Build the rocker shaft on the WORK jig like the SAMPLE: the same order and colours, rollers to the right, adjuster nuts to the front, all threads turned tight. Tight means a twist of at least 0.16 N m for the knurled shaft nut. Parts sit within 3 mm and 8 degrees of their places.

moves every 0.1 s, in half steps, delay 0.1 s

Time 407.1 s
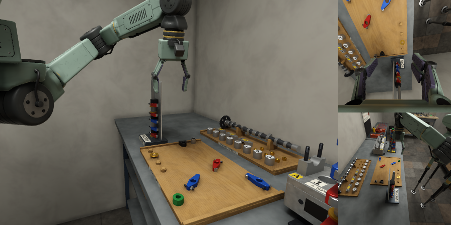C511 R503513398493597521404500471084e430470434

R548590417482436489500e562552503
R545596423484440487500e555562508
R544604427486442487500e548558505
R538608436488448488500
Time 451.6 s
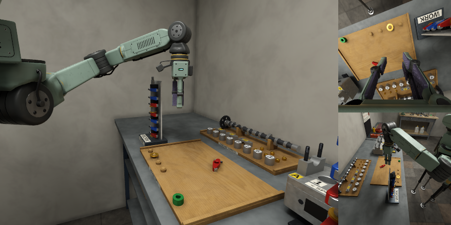C511 R512527417499600500496500600040e427489444

R596554430500536498540
R589564433498534498539
R578582439498530498500
R566594449500526498500
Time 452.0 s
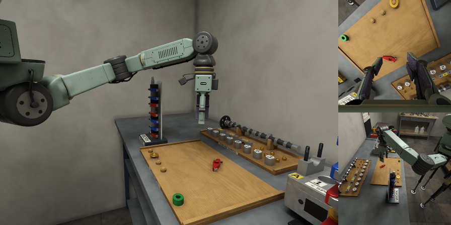C511 R531539402499600500522500598065e448495438

R550606462500518498500
R533610475500512498500
R516594489
R507576495
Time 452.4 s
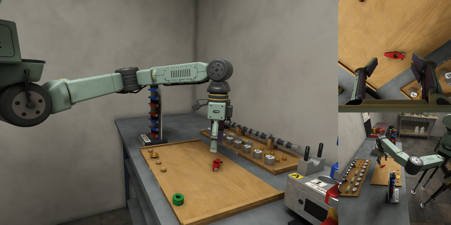C511 R540561394499600500534500594084e459505433

R502552498
R500532500
R500518502
R500510500
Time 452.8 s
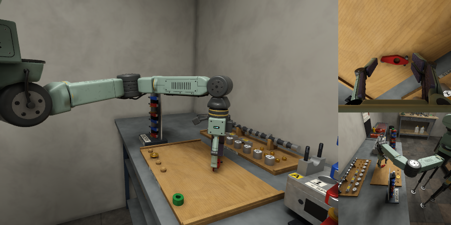C511 R541571394500600500534500594084e460511434

hold
hold
hold
R500506500
R500514500500502500500
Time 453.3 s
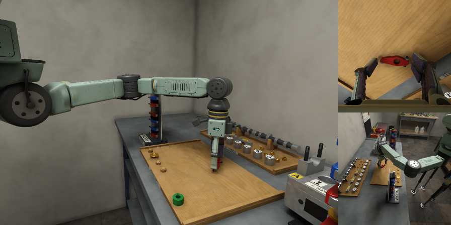C511 R541572394500600500534500594084e460512434

R500518500
R500514500500500500492
hold
R500502500
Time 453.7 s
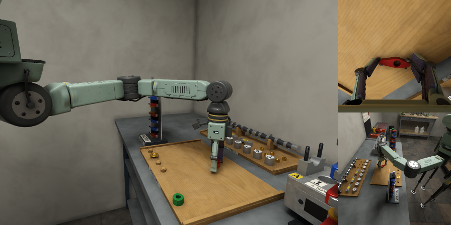C511 R541575394500600500534500594083e460513434

hold
R500498500500500500495
R500480500
R500456500
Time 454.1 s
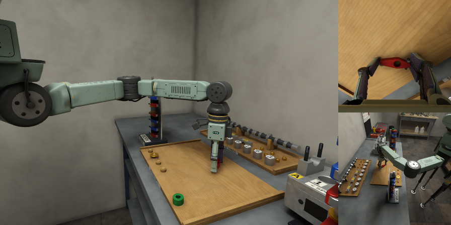C511 R541575394500600500534500594076e460513434

R495426503500498500500
R490400508500496500500
R480384521500490500500
R470380533500482500500
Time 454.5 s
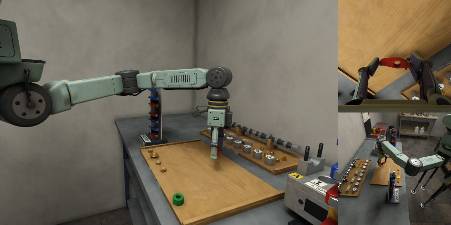C511 R540561395500600500533500594076e459506434

R458376543500476502500
R450384550500472502500
R445390557500470502500
R440396560500468502500
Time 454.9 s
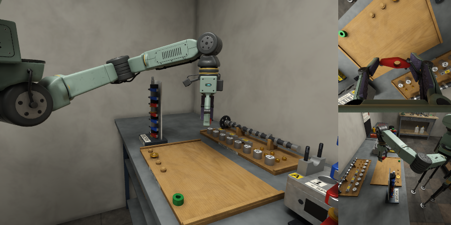C511 R532535403501600500517500599076e450493436

R436400564500468502500
R429402566500466500500
R419410567500464500500e419454508
R411420567500464502500e414456505
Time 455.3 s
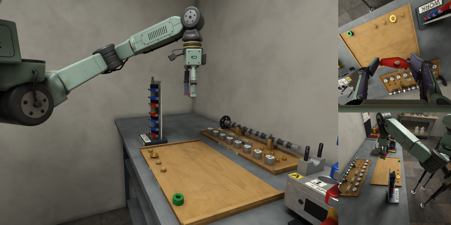C511 R519514416501600500494500600076e436483439

R403434564500466502500
R395448562502468502500
R384468558502468502500
R380484557500470502500
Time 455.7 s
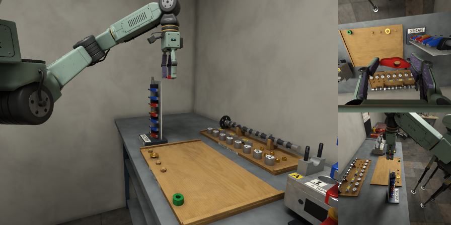C511 R498499430501600500469500595076e417476441

R389494571500474502500
R415498586500478502500e425510499
R466502587500484502500e474502497
R510502581500490502500e518498501
